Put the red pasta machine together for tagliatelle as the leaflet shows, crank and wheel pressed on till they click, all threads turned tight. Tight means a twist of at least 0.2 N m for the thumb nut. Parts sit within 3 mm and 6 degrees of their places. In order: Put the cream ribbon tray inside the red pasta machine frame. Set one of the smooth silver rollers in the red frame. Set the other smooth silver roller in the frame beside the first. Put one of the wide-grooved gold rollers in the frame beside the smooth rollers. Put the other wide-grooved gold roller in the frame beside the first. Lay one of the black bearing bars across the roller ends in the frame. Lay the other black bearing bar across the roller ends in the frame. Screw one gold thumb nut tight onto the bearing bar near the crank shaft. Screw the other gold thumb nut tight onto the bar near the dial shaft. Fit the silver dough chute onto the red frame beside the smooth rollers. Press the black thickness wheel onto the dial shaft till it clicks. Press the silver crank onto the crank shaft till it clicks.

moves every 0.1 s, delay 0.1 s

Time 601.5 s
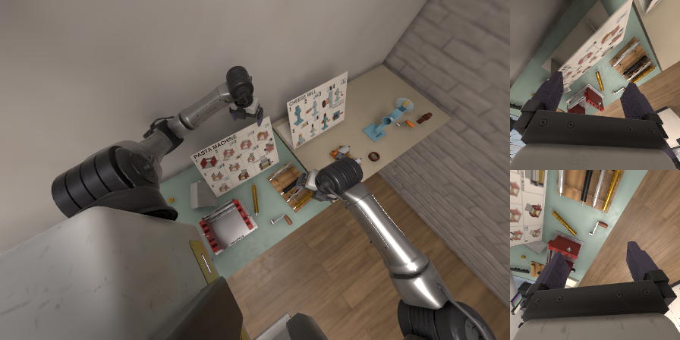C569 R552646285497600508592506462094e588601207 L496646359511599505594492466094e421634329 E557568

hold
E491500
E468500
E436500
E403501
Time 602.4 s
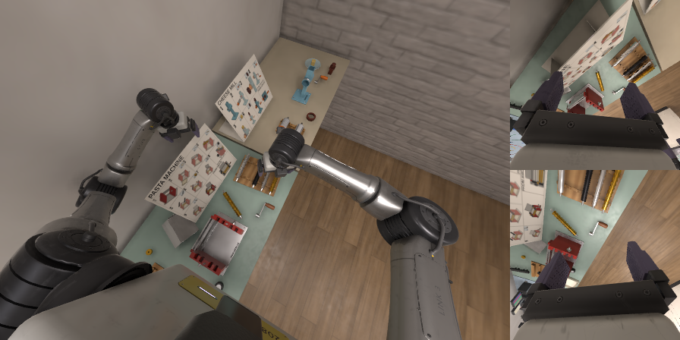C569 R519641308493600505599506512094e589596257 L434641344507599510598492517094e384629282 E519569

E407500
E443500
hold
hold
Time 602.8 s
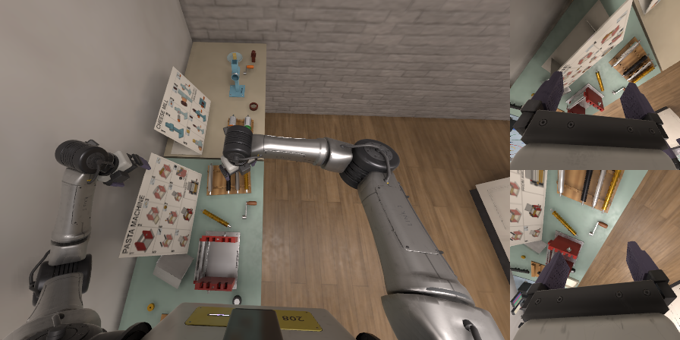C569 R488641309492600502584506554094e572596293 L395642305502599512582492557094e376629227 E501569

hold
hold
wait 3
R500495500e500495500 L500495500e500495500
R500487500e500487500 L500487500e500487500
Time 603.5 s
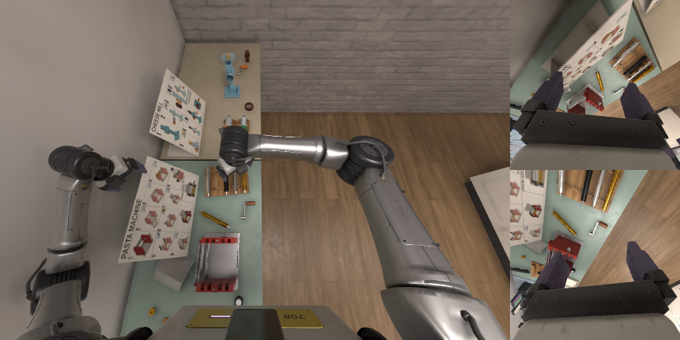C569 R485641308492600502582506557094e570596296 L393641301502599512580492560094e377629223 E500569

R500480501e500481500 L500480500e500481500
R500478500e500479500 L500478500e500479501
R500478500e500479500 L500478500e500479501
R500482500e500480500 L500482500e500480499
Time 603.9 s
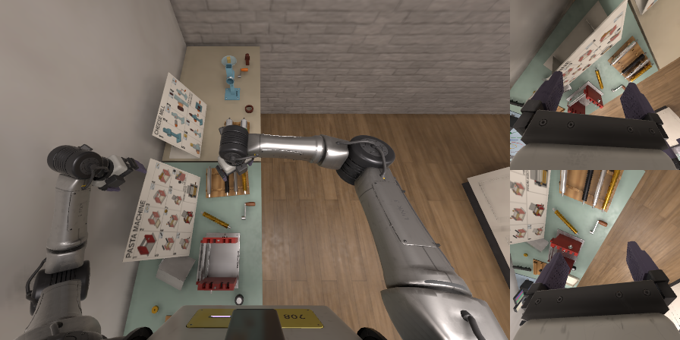C569 R483641305492600502582506556094e568596293 L390641299501599512580492560094e374630221 E500569

R500490500e500488499 L500490500e500487498
hold
hold
hold
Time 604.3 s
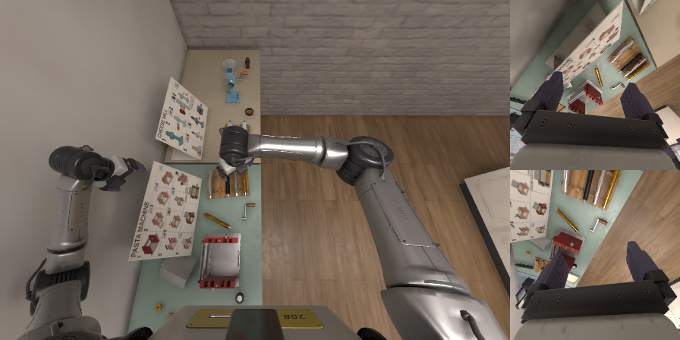C569 R482644305492600501582506557094e567599292 L389644297501599511579492560094e374632219 E500569

hold
hold
R500500499
R499501498499500501500
R497502495497499503500e501500500
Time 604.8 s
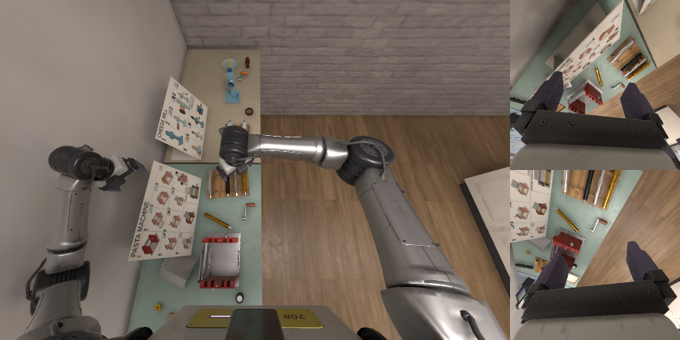C569 R485642303491600501582507557094e570597291 L392642296501599512579492560094e377630218 E500569

R495503491496498505500e503500500
R493503487494498507500e504502499
R491503482492498509500e505504498 L500500500
R489503479491497511500e506505497
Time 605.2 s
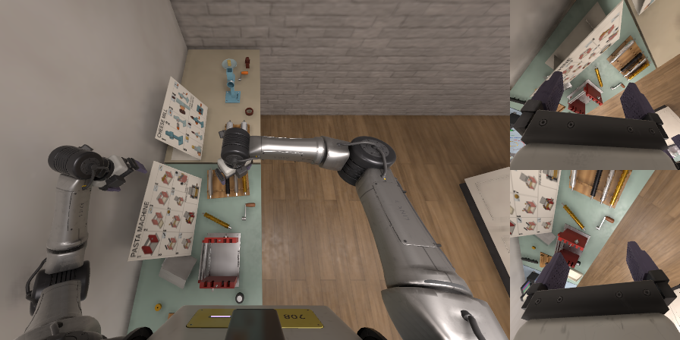C569 R482643298481598492579520558094e572598291 L392642296501599512579492560094e377630218 E500569

R488502476489497513500e508505497
R487500474488498515500e509505497
R486498472486500516500e510506496
R486495470485501517500e511506495
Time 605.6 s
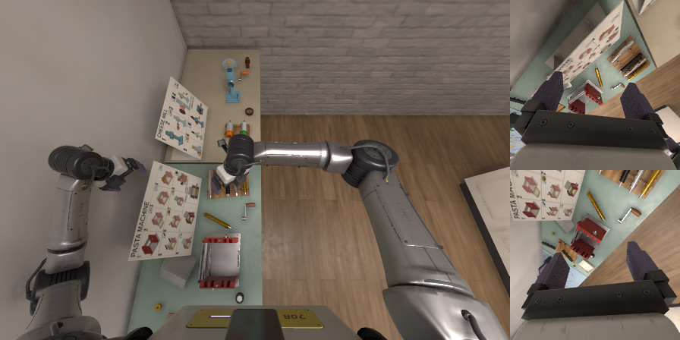C569 R476643286461588474570547554094e575600289 L392642296501599512579492560094e377630218 E500569

R486491470484502519500e512506495
R486487471483504520500e513508494
R486484473482506520500e513508494
R487481477481509521500e514507493
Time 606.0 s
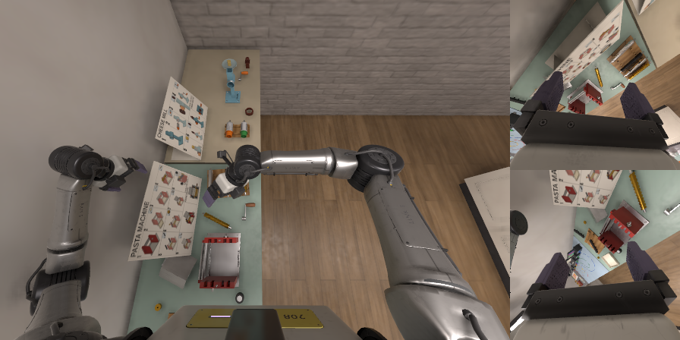C569 R470639275439568459556573538094e581603287 L392642296502599512579492560094e377630218 E500569

R489479483480512520500e515508492
R491478489480515519500e515509491
R494479496480518517500e516509491
R497482502480521515500e516508491
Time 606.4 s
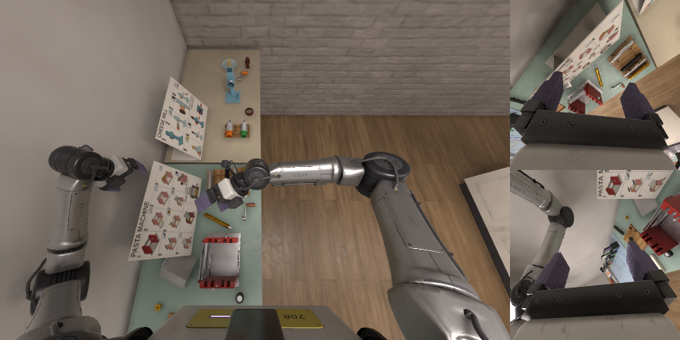C569 R466630268415533459535594503094e587606284 L392642296501599512579492560094e377630218 E500569

R500487509480524512500e516508490
R504493515480526509500e516508489
R509500520480527505500
R514509522481528501500
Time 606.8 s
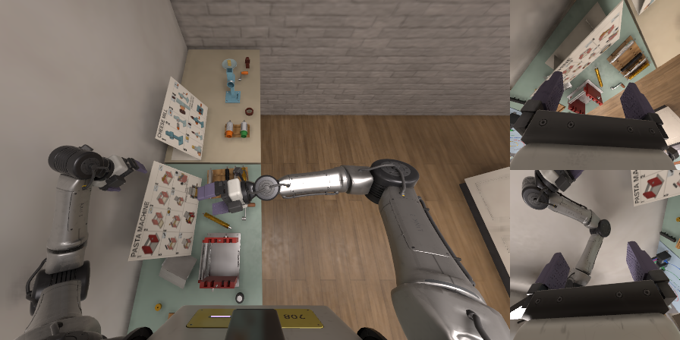C569 R467625274401509492512591461094e594609279 L392642296501599512579492560094e377630218 E500569

R518516522481528498500e516508488
R524524520482528494500e516508487
R528531516483527490500e515506488
R533536512483526486500e514505489
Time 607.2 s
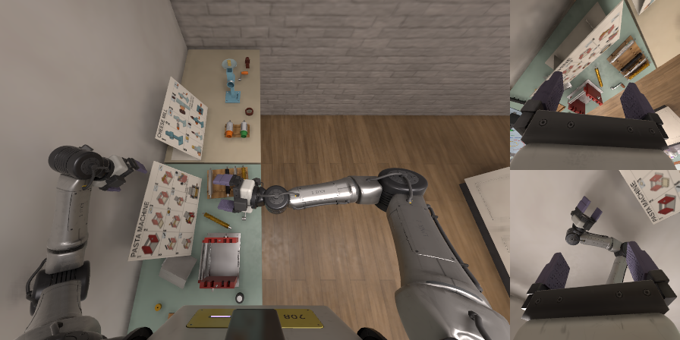C569 R476633282405517526498579438094e601612274 L392642296502599512579492560094e377630218 E500569

R537540505483524483500e514504489
R541541499484522481500e513503489
R543541493485520480500e512503489
R544539486485517479500e511503490
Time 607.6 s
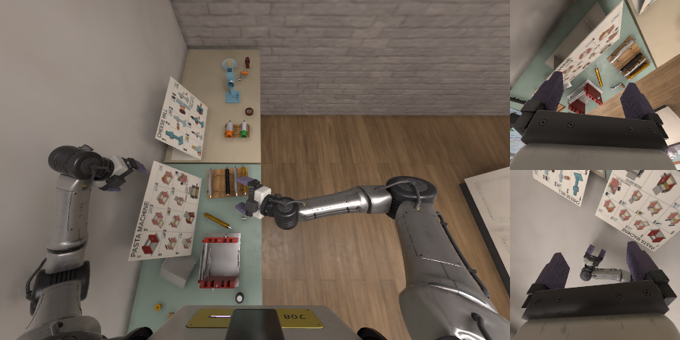C569 R493651283427549548491562422094e607614269 L392642296501599512579492560094e377630218 E500569

R545535482486514478500e510503491
R544531479487511478500e510502491
R542526476487509478500e508501493
R540522475488507479500e507501493
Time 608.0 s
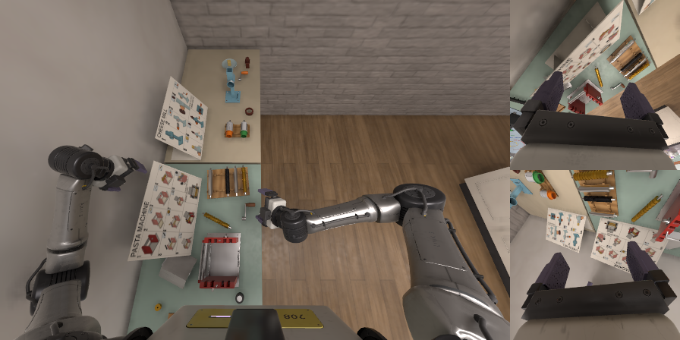C569 R512665275458578546493547412094e612614265 L392642296501599512579492560094e377629218 E500569

R537517476489506481500e507502493
R533512478491504483500
R529509480492503486500
R525506482493502488500
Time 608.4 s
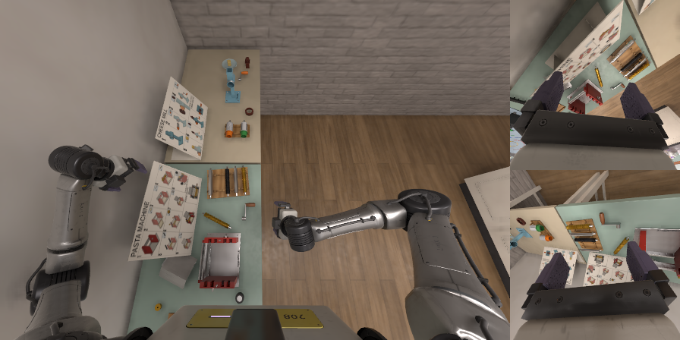C569 R528673264485593534497534406094e615615262 L392642296501599512579492560094e377630218 E500569

R519504485494501490500
R514502489495501492500
R509501493497501495500
R505501497499500498500
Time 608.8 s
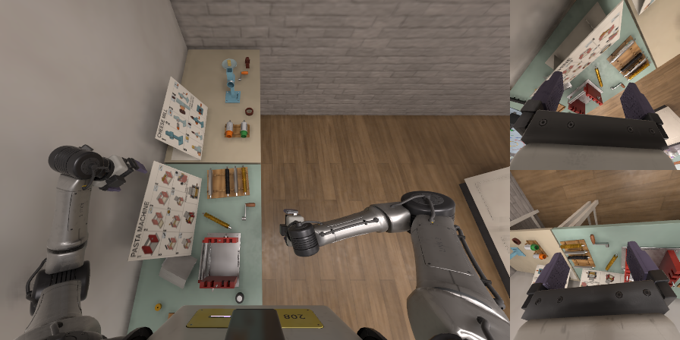C569 R536674258499596526499526404094e616615261 L392642296501599512579492560094e377630218 E500569

hold
hold
hold
hold
L502501501500501499500
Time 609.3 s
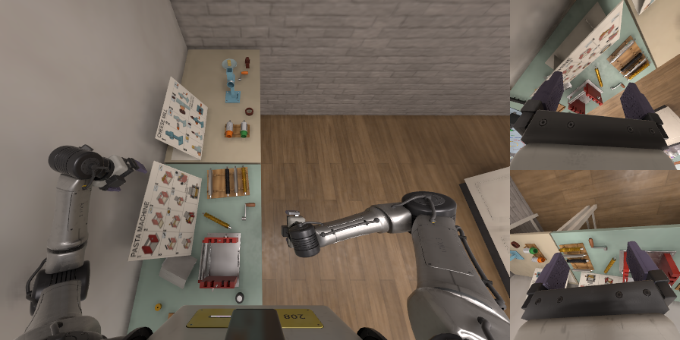C569 R537674257500597526500526403094e616615261 L392642296501599512579492560094e377630218 E500569

L507502503501502498500
L513504504502503496500e501501501
L518505506503505495500e500500501
L523507507503506493500e501500502
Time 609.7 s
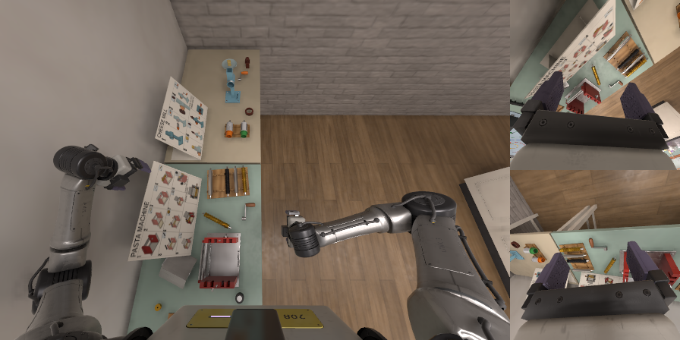C569 R537674257500597526500526403094e616615261 L397643298507599514582486556094e377630219 E500569

L531508508504507490500e502502502
L537508508505508489500e503503502
L542508508505509487500e504503503
L547507507505510484500e504502504
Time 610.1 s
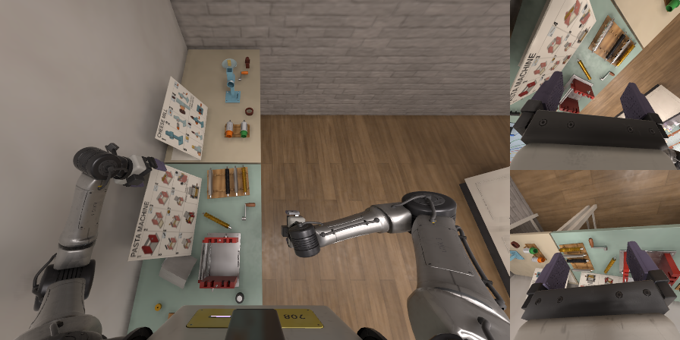C569 R537674257500597526500526403094e616614261 L413647302525595518584469545094e378631220 E500569

L553506505505510482500e504503504
L558505502505509480500e504504504
L561502499504508478500e505504504
L563499495503507476500e506504504
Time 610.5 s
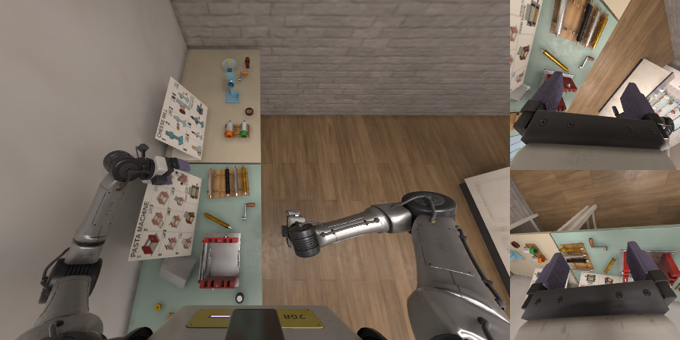C569 R537674257500597526500526403094e616615261 L438649303554582519576443530094e380632222 E500569

L565496493501506474500e506504504
L565493490500504472500e506504505
L563490487498502471500e506504504
L559488485495500471500e506504504
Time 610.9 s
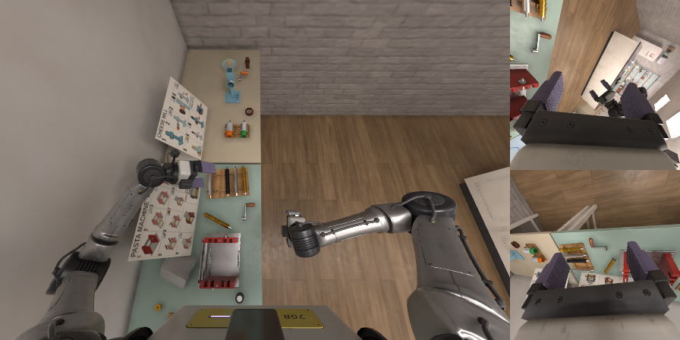C569 R537674257500597526500526403094e616615261 L466646298583554514549417527094e383634224 E500569

L554487485492497472500e506504505
L550487486490495473500e506504505
L545489487487493474500e507504505
L540493489484490476500e507504505
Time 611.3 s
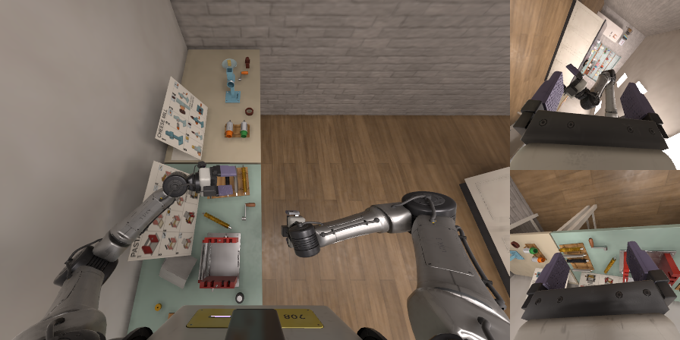C569 R537674257500597526500526403094e616614261 L488641292597518515511410542094e386636227 E500569

L534498490481488479500e507504504
L528503491480487482500e506503505
L524509493479486486500e506502506
L519514494478485491500e506501508
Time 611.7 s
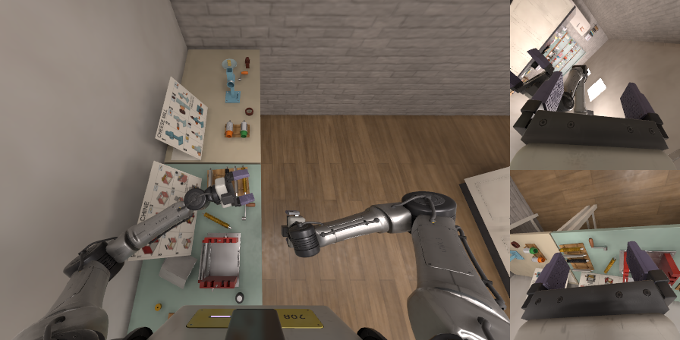C569 R537674258500597526500526403094e616615261 L502643288594499535474431568094e389637229 E500569

L515517495478485495500e504500510
L510519496479485500500e503497513
L505520496481485504500e501494516
L501522495482487508500e500492519
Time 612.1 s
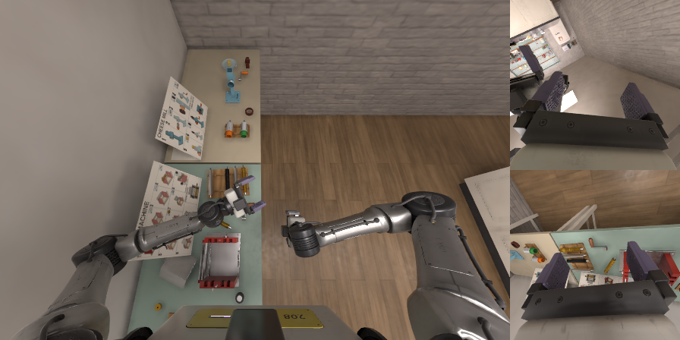C569 R537674258500597526500526403094e616614261 L506651286585511552459451577094e391637234 E500569

L497522493484489511500e499491521
L493522492485491515500e499489522
L488522489486492518500e499487522
L484522486487494520500e498486521
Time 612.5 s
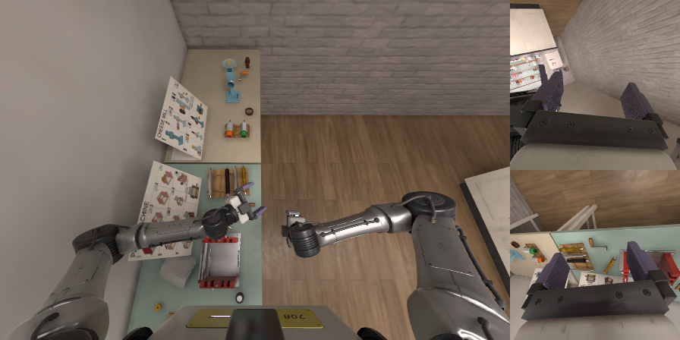C569 R537674257500597526500526403094e616614261 L503660282571540558456461581094e390632243 E500569

L481521484488497522500e498485520
L478519482489499523500e499485519
L475518481489500523500e499485518
L473516479490501523500e499486517
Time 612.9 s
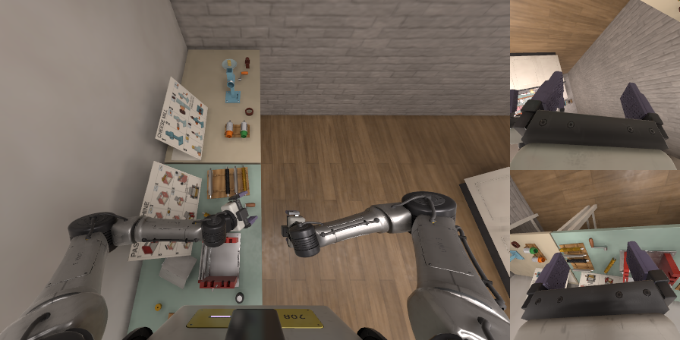C569 R537674257500597526500526403094e616615261 L493669274550571550467462587094e389626251 E500569

L471512479491503523500e499487515
L471510480491504522500e498488513
L471508482492504520500e499488512
L473505483493503518500e499489511
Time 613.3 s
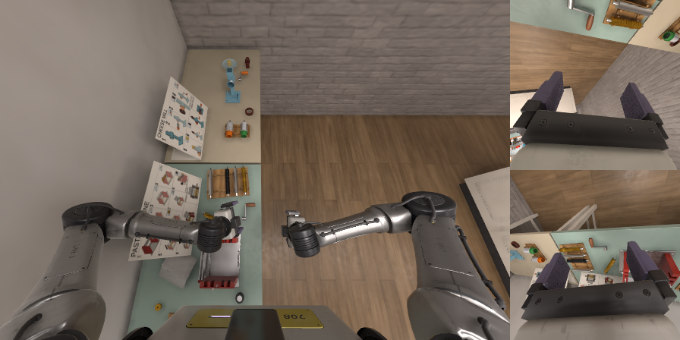C569 R537674257500597526500526403094e616615261 L481674265526589538484466593094e388620257 E500569

L475502485493503516500e500491509
L478501487494504514500e500492507
L481500490496503512500e500493506
L485499492497502510500
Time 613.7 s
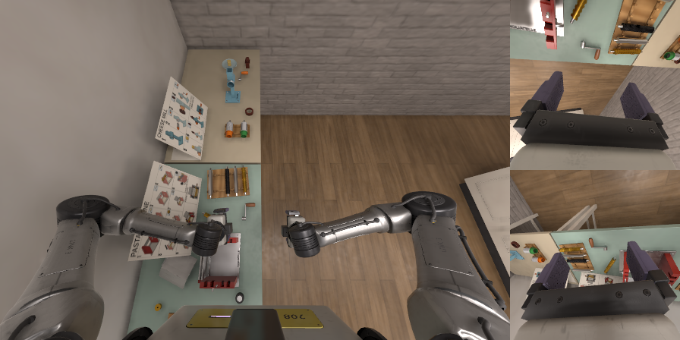C569 R537674257500597526500526403094e616614261 L470674259507595529496471596094e388616260 E500569

L489499494497502507500
L494500497498501504500
L497500499
hold
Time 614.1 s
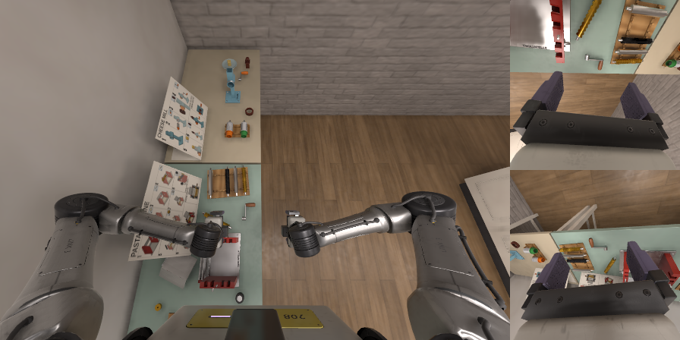C569 R537674257500597526500526403094e616615261 L467674257500597526500474597094e388616261 E500569

hold
hold
Le499505495
Le496513483
Le494519474
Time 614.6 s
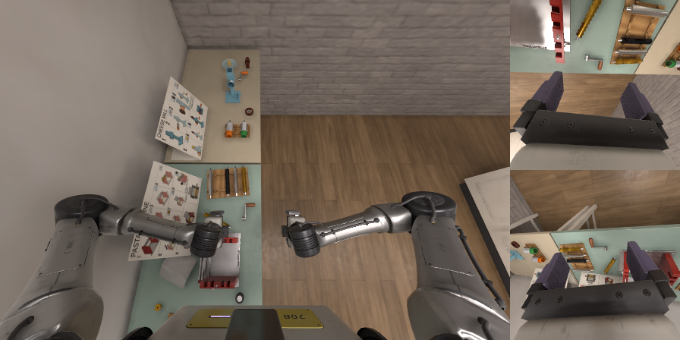C569 R537674257500597526500526403094e616615261 L467674257500597526500474597094e387618257 E500569

Le495520471
Le497520471
Le498519471
Le500519471
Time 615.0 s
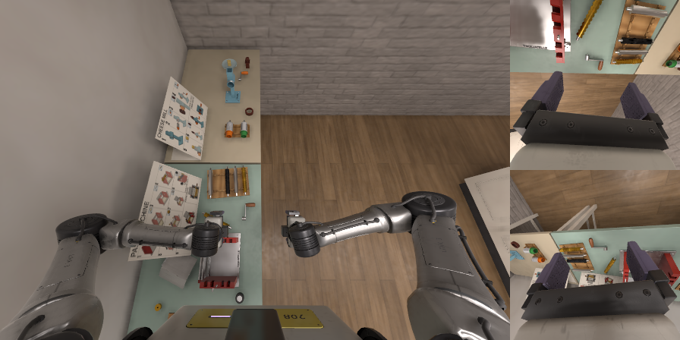C569 R537674257500597526500526403094e616615261 L467674257500597526500474597094e385627245 E500569

Le502518471
L501500500500501500500e504518471
Le505517471
Le507517470
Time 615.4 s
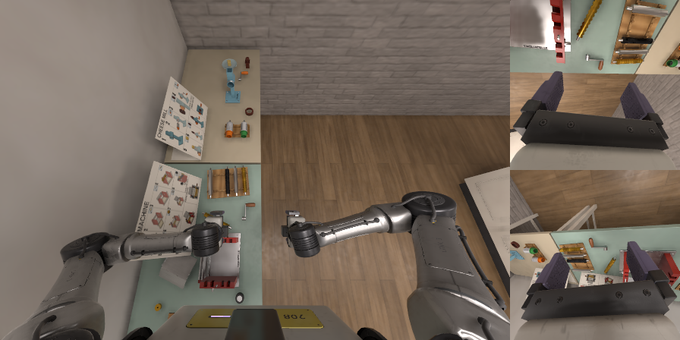C569 R537674258500597526500526403094e616615261 L467674257500597525500475597094e386634232 E500569

Le508517469
L500500500e510516469
Le511515471
hold
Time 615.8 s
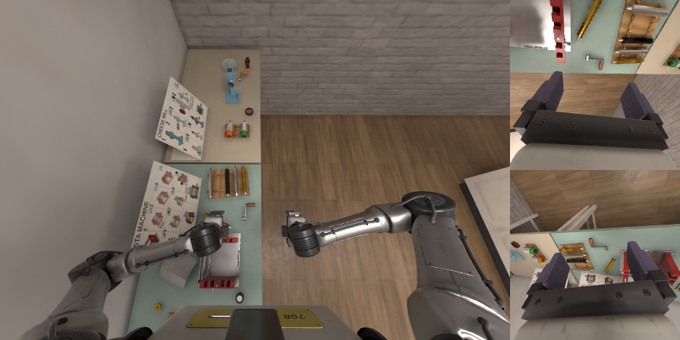C569 R537674257500597526500526403094e616615261 L467674258500597526500474597094e391641219 E500569

Le503503493
hold
hold
hold
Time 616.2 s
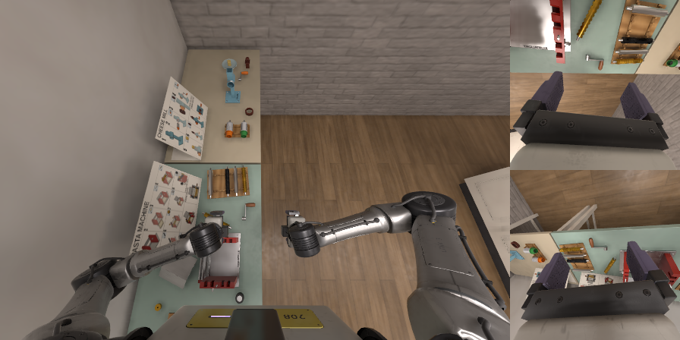C569 R537674257500597526500526403094e616615261 L467674257500597526500474597094e391642217 E500569

hold
B500500503
B501500510
B502500517
B503500524
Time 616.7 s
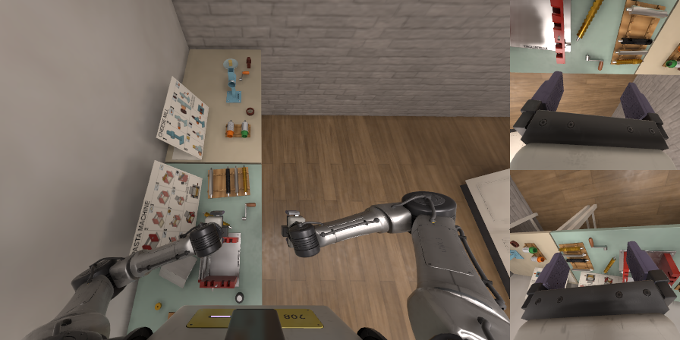C569 R536674258499597526501526403094e615615263 L466674257500597526499474597094e391642215 E500569

B503500530
B504500536
B505499542
B506499549
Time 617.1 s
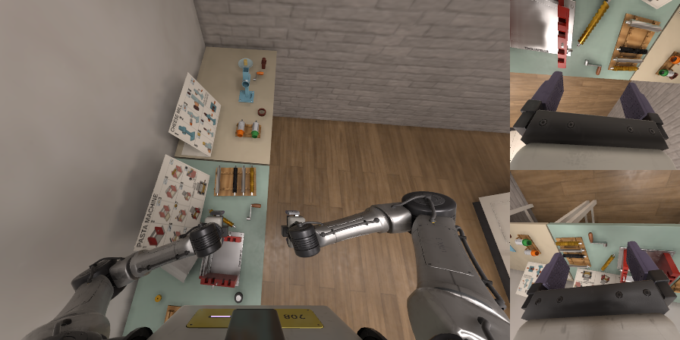C569 R530675262499597526503526404094e608616270 L460675260499597526497474597094e386643215 E500569

L500500500 B507500554
B507499559
B508498564
B509497568
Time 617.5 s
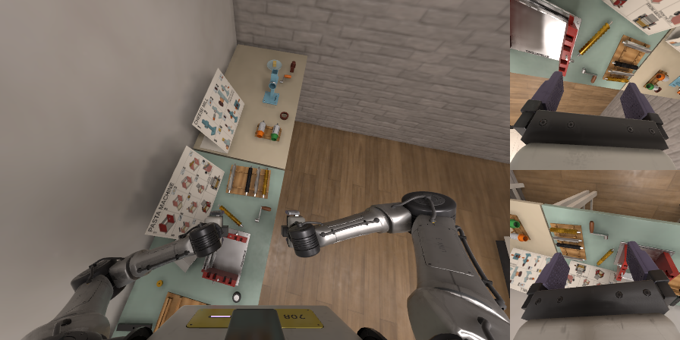C569 R535681260498597526505526404094e612622271 L465681257499597526496474597094e391649210 E500569

B509497572
B510497575
B510495577
B510494580
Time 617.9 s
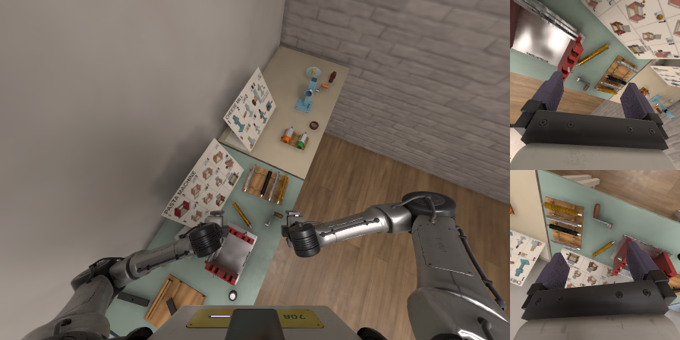C569 R529676265497597526508526404094e607617276 L459676259498597526492474596094e387644212 E500569

B510494582
B510493583
B510493583
B509492583
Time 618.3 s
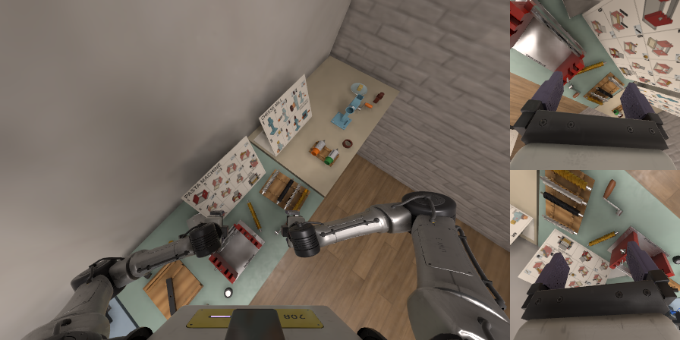C569 R534675262498597526506526404094e610615275 L464675257499597526494474596094e391643209 E500569

B508491582
B508491581
B507491580
B506491577
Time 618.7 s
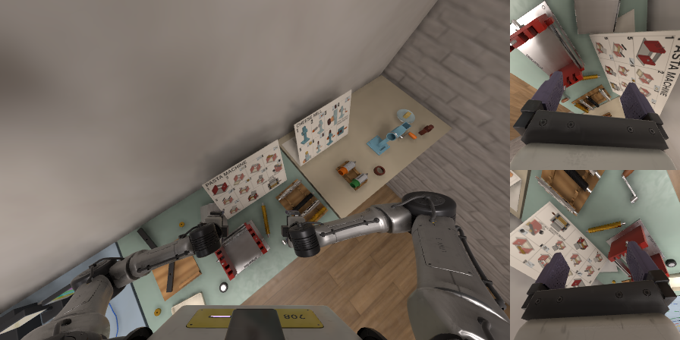C568 R529677263498597526505526404094e606617274 L459677259499597526495474596094e386645211 E500569

B505491574
B504491570
B503492567
B503493563
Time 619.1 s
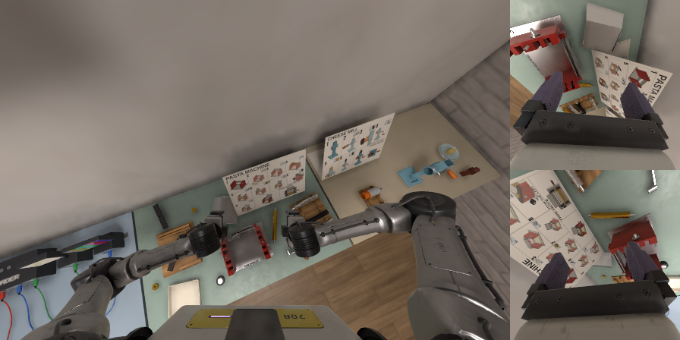C568 R530674264498597526508526404094e608614273 L460674258498597526493474596094e388642212 E500569

B502493558
B501494553
B502495547
B501495541
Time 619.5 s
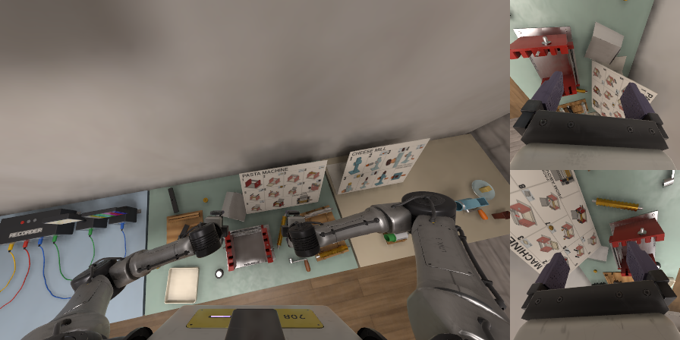C569 R534677261499597526504526403094e612617270 L464676259499597526497474597094e389644214 E500569

B500496534
B500497528
B500498522
B501498515
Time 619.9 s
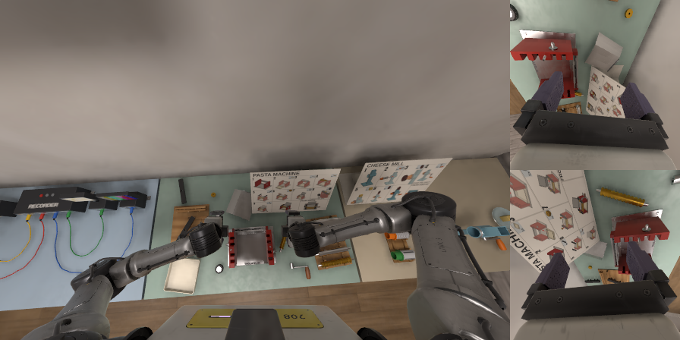C569 R532678258499597526502526403094e611618264 L462678257500597526499474597094e387646214 E500569

B500499508
hold
hold
hold
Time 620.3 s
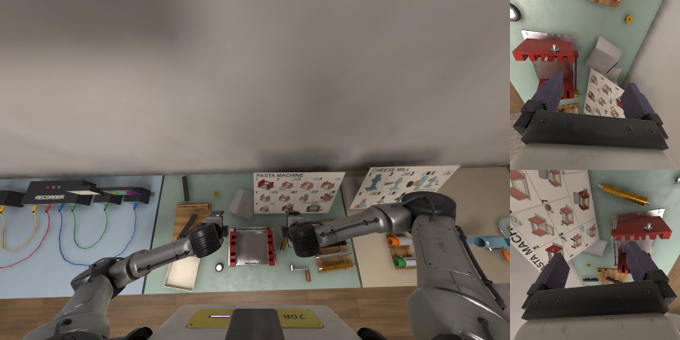C569 R533678257500597526500526403094e612618261 L463678257500597526500474597094e388646217 E500569

hold
hold
hold
R513507494501500499500 L490508488499501501460
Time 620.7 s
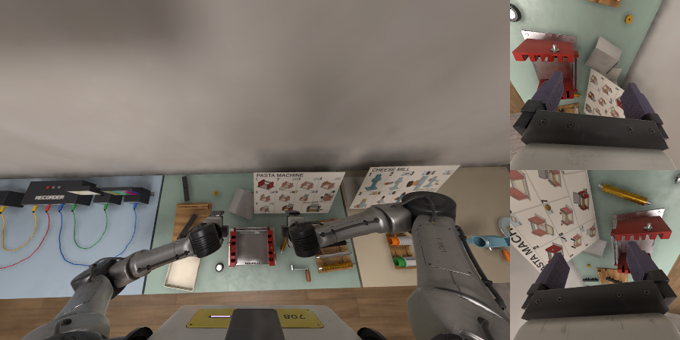C569 R533678258500597526500526403094e612618261 L463678258500597526500474597094e388646217 E500569

R526514487503501498500 L478517475498501503460
R534518480503501498500 L472523465497501504460
R537519480504501497500 L469524464496502504460
R539521480504501497500 L468524463496502504460
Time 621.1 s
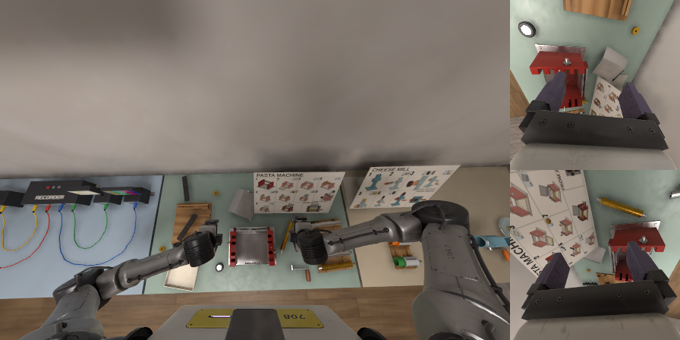C569 R545684252503595530500530405094e623617250 L454686247497597523503478597078e377639207 E500569

R539521480504501497500e523492473 L467525461496502505460
R539520480504501497500e520491475 L469525462496502505467
R538519481504501497500e518491475 L469524463496502504500
R531516484503501497500 L468524463497501504500
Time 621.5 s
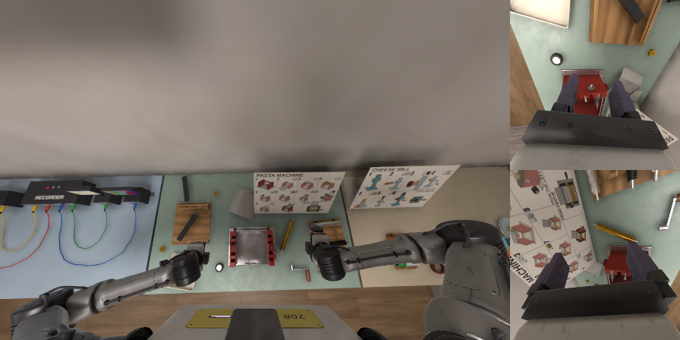C569 R562693243507593536500536407094e632614238 L440696230490598517507484598042e368629198 E500569

R522512489502501498500 L468525462497501504500
R511506494 L468524463496502504500
R504502498 L468524463496502504500
L468524463496502504500
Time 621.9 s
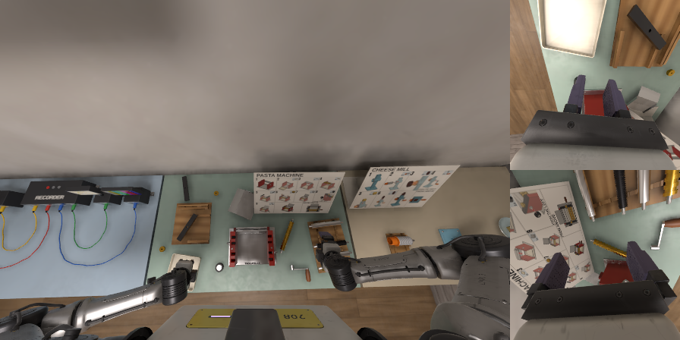C569 R570698239510592538500538408094e634612234 L426707213485598512511490599032e363621192 E500569

L468524462496502504500
L469524463496502504500
L470524464496501504500
L475520470496501504500
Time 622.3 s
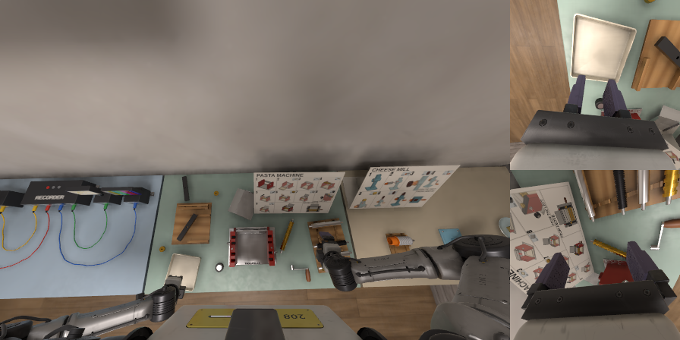C569 R570698239510592538500538408094e634613234 L412718197479598507514496599032e361618188 E500569

L481514478497501503500
L490507489
L497502496
hold
